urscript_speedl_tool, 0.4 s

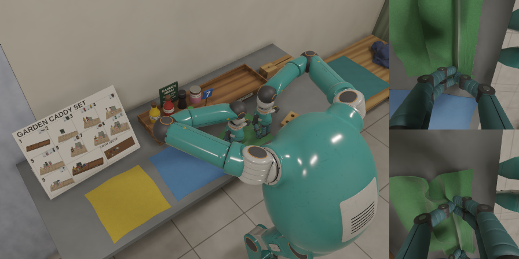R 282 1223 1076, -1 100 -1, 53 -1 -85, 0, tips 0 -6 146, 12 5 147, -12 5 147. L 159 1220 989, 0 100 1, 59 1 -81, 0, tips 0 7 146, 12 -4 148, -12 -3 146. Base. Camera 2074, 0 74 67, 100 0 0

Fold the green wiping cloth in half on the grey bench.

speedl(in_tool([0.000, 0.000, 0.000, 0.00, 0.00, -0.02]), a=5) # right
rq_move(255) # right
set_thumb([0.000, 0.000, 0.000]) # right
set_index([0.000, 0.000, 0.000]) # right
set_middle([0.000, 0.000, 0.000]) # right
speedl(in_tool([0.000, 0.005, -0.003, 0.00, 0.00, 0.00]), a=5) # left
rq_move(255) # left
set_thumb([0.000, 0.000, 0.000]) # left
set_index([0.000, 0.000, 0.000]) # left
set_middle([0.000, 0.000, 0.000]) # left
set_base([0.000, 0.000, 0.000])
